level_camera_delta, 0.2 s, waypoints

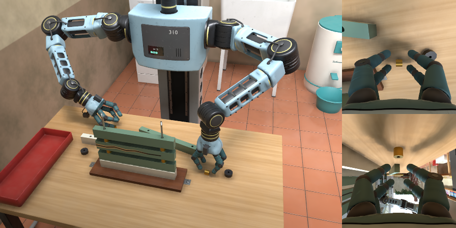R -260 785 1026, 79 57 -21, 26 0 97, 32, tips 19 -24 131, 19 24 131, -19 18 130, -19 -19 130. L 104 808 775, 1 100 0, 91 -1 -41, 34, tips 19 26 131, 19 -24 131, -19 -25 131, -19 26 131. Base. Camera 839, -2 60 80, 100 4 0

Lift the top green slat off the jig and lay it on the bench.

R503466499505500521504t500499500i500503500m500507501r500493501 L497488499500524500501t500500500i500500500m500499500r500500500 B500500500
